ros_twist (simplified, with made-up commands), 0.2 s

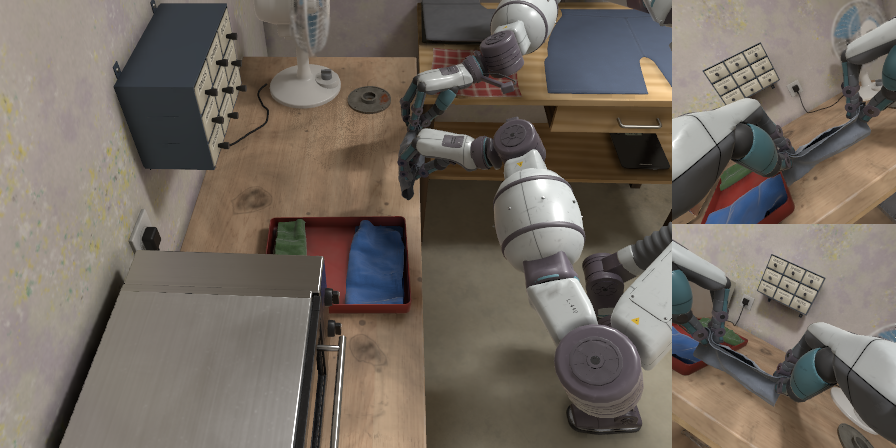R 653 -160 960, 45 23 -86, 86 15 49, 0, tips 22 46 154, 33 62 155, 7 60 154. L 653 8 962, 44 -19 -88, -87 14 -46, 0, tips 22 -47 154, 33 -63 155, 6 -61 154. Base. Camera 700 985 1855, 9 -67 -74, -100 -9 -4

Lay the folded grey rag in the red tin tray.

right_twist: {linear: {x: 0.069, y: 0.130, z: 0.053}, angular: {x: -0.04, y: 0.26, z: 0.00}}
right_gripper: {position: 0.000}
right_thumb: {thumb_x: 0.000, thumb_y: 0.000, thumb_z: 0.000}
right_index: {index_x: 0.000, index_y: 0.000, index_z: 0.000}
right_middle: {middle_x: 0.000, middle_y: 0.000, middle_z: 0.000}
left_twist: {linear: {x: 0.064, y: 0.130, z: 0.049}, angular: {x: 0.03, y: 0.22, z: 0.02}}
left_gripper: {position: 0.000}
left_thumb: {thumb_x: 0.000, thumb_y: 0.000, thumb_z: 0.000}
left_index: {index_x: 0.000, index_y: 0.000, index_z: 0.000}
left_middle: {middle_x: 0.000, middle_y: 0.000, middle_z: 0.000}
cmd_vel: {linear: {x: 0.000, y: 0.000}, angular: {z: 0.00}}
